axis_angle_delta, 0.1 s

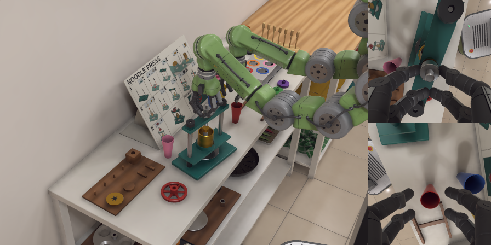R 482 -306 150, 0 0 -100, 82 -58 0, 45, tips 18 -31 146, 18 31 147, -18 31 147, -18 -31 147. L 557 -66 228, 0 0 -100, -97 25 0, 22, tips 18 19 147, 18 -20 147, -18 -6 143, -18 7 143. Base. Camera 369 1242 1216, 15 -77 -62, -98 -20 1

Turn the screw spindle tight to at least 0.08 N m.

right position: 0.1 0.0 0.0; rotation: -0.74 -0.66 0.12 0.1; gripper: 4.5; thumb: 0.0 0.0 0.0; index: 0.0 0.1 0.0; middle: 0.0 0.1 0.0; ring: 0.0 0.1 0.0
left position: 0.8 -0.5 -0.1; rotation: -0.01 0.00 -1.00 28.8; gripper: 0.8; thumb: 0.0 -1.2 -0.4; index: 0.0 1.7 -0.6; middle: 0.0 0.4 -0.2; ring: 0.0 -0.4 -0.2
base: 0.0 0.0 0.0
